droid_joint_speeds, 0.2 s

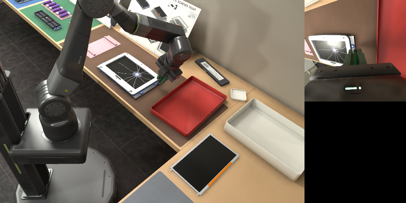R joints -19 34 81 21 74 -30, 493 168 69, -24 29 -93, 61 -70 -38, 17. Torso joints 348. Base. Camera 370 -765 900, 7 69 -72, 100 -4 5

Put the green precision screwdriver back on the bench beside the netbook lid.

[-0.01, 0.08, 0.07, 0.02, -0.14, -0.03, 0.93, 0.000, 0.000, 0.000, 0.00]
